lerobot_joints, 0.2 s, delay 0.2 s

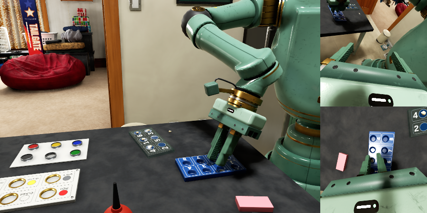R joints 91 37 -102 88 -149 88 71, 604 -260 39, 35 -26 -90, -59 -81 0, 18. L joints 54 53 -42 126 -87 76 -46, 368 82 231, -16 -86 -48, -96 3 28, 110. Torso joints 282. Camera 1065 -176 319, -85 -41 -34, -44 90 0
{"right_j1.pos": 91.0, "right_j2.pos": 37.2, "right_j3.pos": -101.7, "right_j4.pos": 88.2, "right_j5.pos": -149.3, "right_j6.pos": 88.4, "right_j7.pos": 70.7, "right_grip.pos": 17, "left_j1.pos": 54.1, "left_j2.pos": 52.9, "left_j3.pos": -41.5, "left_j4.pos": 126.4, "left_j5.pos": -87.2, "left_j6.pos": 76.0, "left_j7.pos": -46.0, "left_grip.pos": 100, "t1.pos": 282.1}

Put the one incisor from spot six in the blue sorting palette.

{"right_j1.pos": 92.0, "right_j2.pos": 50.0, "right_j3.pos": -101.3, "right_j4.pos": 95.9, "right_j5.pos": -145.5, "right_j6.pos": 78.6, "right_j7.pos": 56.4, "right_grip.pos": 17, "left_j1.pos": 54.0, "left_j2.pos": 52.9, "left_j3.pos": -41.5, "left_j4.pos": 126.4, "left_j5.pos": -87.2, "left_j6.pos": 76.0, "left_j7.pos": -46.1, "left_grip.pos": 100, "t1.pos": 282.1}
